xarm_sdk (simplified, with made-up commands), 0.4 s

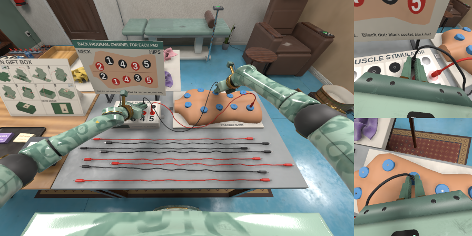R 703 -229 103, 51 25 -82, 44 -90 0, 10. L 612 182 76, 78 -36 -51, -42 -91 -1, 10. Base. Head 0 53. Camera 132 0 593, 61 0 -80, 0 -100 0
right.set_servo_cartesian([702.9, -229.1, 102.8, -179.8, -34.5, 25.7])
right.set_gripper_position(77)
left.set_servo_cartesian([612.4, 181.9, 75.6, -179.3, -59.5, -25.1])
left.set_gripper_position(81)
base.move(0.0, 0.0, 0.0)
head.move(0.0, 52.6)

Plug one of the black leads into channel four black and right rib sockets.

right.set_servo_cartesian([701.7, -229.7, 104.1, -179.8, -34.5, 25.7])
right.set_gripper_position(185)
left.set_servo_cartesian([609.8, 182.8, 77.4, -179.4, -59.4, -25.1])
left.set_gripper_position(189)
base.move(-0.1, 0.0, 0.0)
